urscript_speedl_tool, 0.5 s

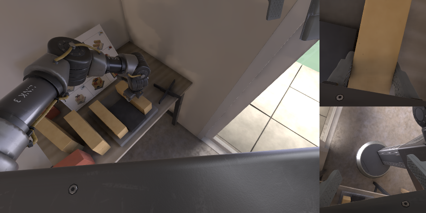R 193 133 220, 24 89 -39, -18 -36 -92, 110. L -149 704 447, -26 94 22, 66 1 75, 57. Base. Camera 1496, 0 88 47, 100 0 0

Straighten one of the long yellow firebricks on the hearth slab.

speedl(in_tool([0.000, 0.000, 0.000, 0.00, 0.00, 0.00]), a=5) # right
rq_move(0) # right
speedl(in_tool([-0.004, 0.000, 0.009, 0.00, 0.00, 0.00]), a=5) # left
rq_move(84) # left
set_base([0.000, 0.000, 0.000])
